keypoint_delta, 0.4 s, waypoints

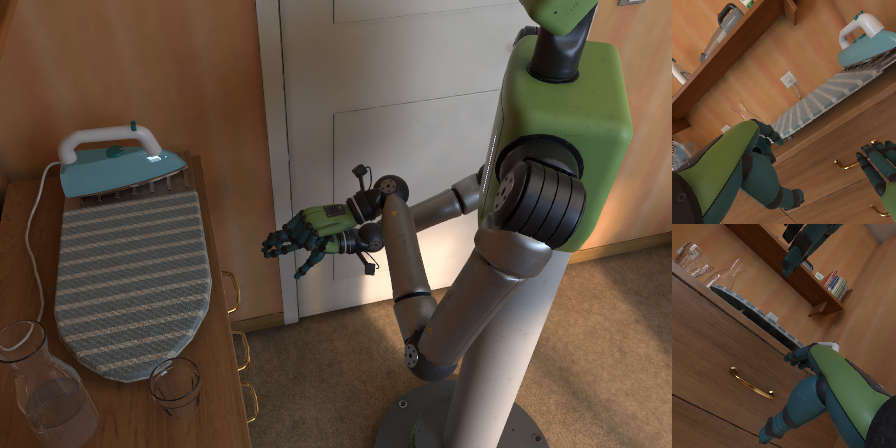R -121 1042 974, -80 57 -19, -55 -82 -13, 96, tips 15 -12 123, 21 104 125, 4 106 126, -13 107 122, -28 104 102. L -76 889 878, -50 85 -16, 81 53 26, 49, tips 15 -3 124, 15 -90 125, 6 -44 74, -10 -40 66, -21 -39 60. Camera 1175, 0 68 73, 100 0 0

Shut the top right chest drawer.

done
